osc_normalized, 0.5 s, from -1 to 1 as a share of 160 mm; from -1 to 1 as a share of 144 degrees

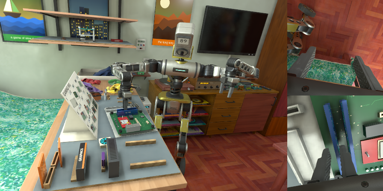R 445 -346 82, -1 1 -100, 86 52 0, 18. L 291 301 208, 0 0 -100, 92 38 0, 71. Base. Camera 1404 -118 558, -93 -11 -36, -15 99 8

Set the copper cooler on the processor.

[-0.369, -0.517, 0.165, 0.001, -0.002, 0.177, 0.06, 0.000, 0.000, 0.000, 0.000, 0.000, 0.000, -0.28, 0.000, 0.000, 0.000]
